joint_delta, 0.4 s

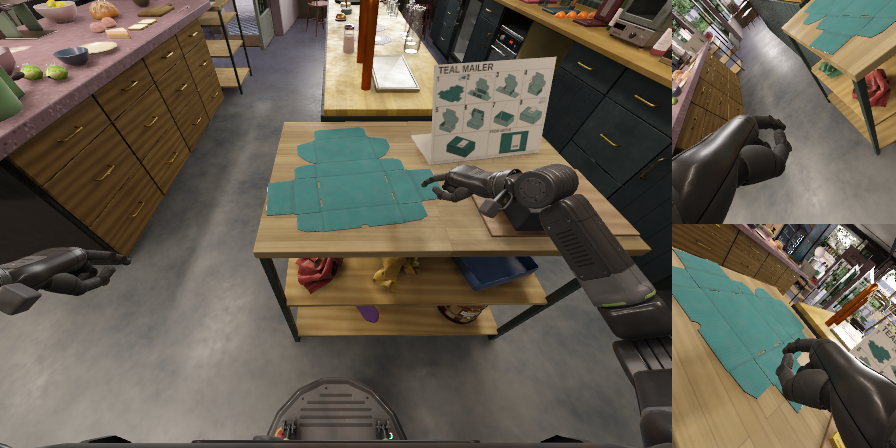R joints 31 48 -20 101 63 -58 -11, 539 -275 942, 25 12 -96, 81 52 27, 0, tips 33 78 94, 29 110 121, 5 40 64, -10 37 58, -22 37 54. L joints -42 53 58 138 68 -79 16, 276 420 977, 0 0 -100, -100 0 0, 0, tips 32 -78 95, 29 -110 122, 6 -40 64, -9 -38 59, -22 -38 55. Torso joints 312. Base. Head 0 49. Camera 81 0 1399, 64 0 -77, 0 -100 0

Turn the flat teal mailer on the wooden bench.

R501501510494537473527500t500500500i499500500m500500500r500501500l500500500 L500500501500500500500500t500500500i500500500m500500500r500500500l500500500 B500500500 E501500
